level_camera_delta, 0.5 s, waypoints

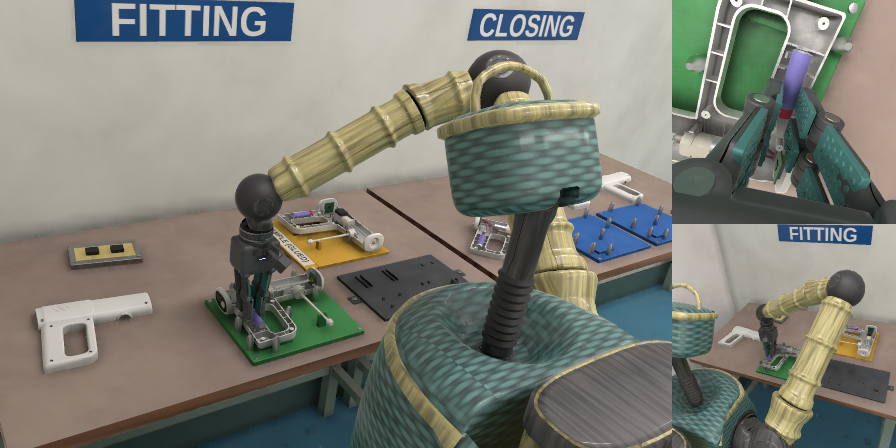R -79 734 1101, 0 100 0, -83 0 -56, 13. Camera 791, 5 44 90, 99 -12 0

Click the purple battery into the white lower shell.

R500509500500499500495
